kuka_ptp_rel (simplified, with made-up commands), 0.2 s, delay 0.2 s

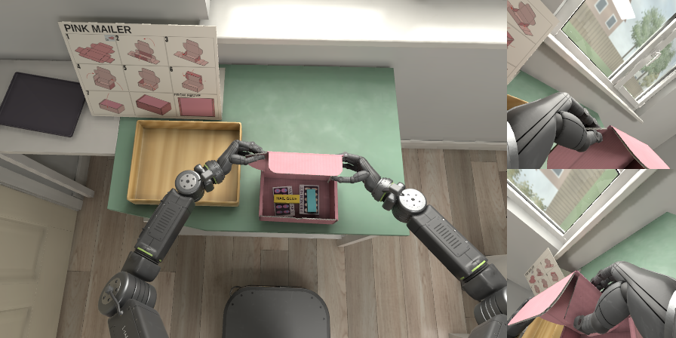R joints 34 48 -59 89 151 -15 -5, 550 -111 933, 3 99 -14, 98 -6 -20, 42, tips 12 10 105, 18 63 105, 3 67 105, -11 69 102, -23 65 92. L joints 28 35 -41 79 137 -29 -6, 577 86 954, -2 -100 -6, -100 2 5, 0, tips 13 -32 104, 18 -41 105, 4 -42 104, -10 -40 103, -23 -39 91. Torso joints 777. Base. Camera 277 93 1829, 28 1 -96, 3 -100 0

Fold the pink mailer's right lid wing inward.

R: PTP_REL {A1 -0.61, A2 -1.06, A3 1.36, A4 -0.76, A5 -2.64, A6 -0.44, A7 2.17}
R: GRIP(19.5)
R: SET_thumb({thumb_x -0.1, thumb_y 1.2, thumb_z 0.0})
R: SET_index({index_x 0.0, index_y -2.0, index_z -0.1})
R: SET_middle({middle_x -0.3, middle_y -1.9, middle_z -1.0})
L: PTP_REL {A1 -0.02, A2 -0.04, A3 0.02, A4 -0.06, A5 0.01, A6 -0.04, A7 -0.06}
